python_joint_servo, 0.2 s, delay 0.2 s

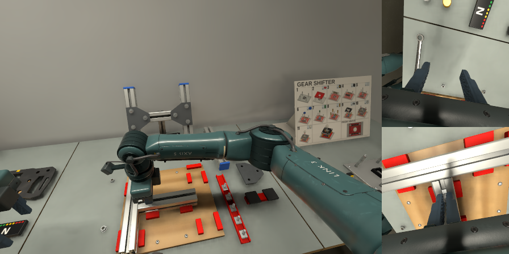R joints 74 5 -87 88 -106 91 -8, 407 59 916, 0 0 -100, 100 0 0, 6. L joints 78 80 -79 125 87 -90 -46, 349 336 993, 0 0 -100, 100 0 0, 58. Torso joints 438. Base. Camera 115 -16 1381, 79 -15 -59, -18 -98 0
right.servo_j([1.287, 0.086, -1.523, 1.532, -1.854, 1.582, -0.133])
right.gripper.move(0.006)
left.servo_j([1.356, 1.402, -1.383, 2.181, 1.526, -1.573, -0.796])
left.gripper.move(0.058)
torso.move(0.438)
base.move(0.000, 0.000, 0.000)

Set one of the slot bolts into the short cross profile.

right.servo_j([1.287, 0.079, -1.523, 1.526, -1.855, 1.581, -0.133])
right.gripper.move(0.022)
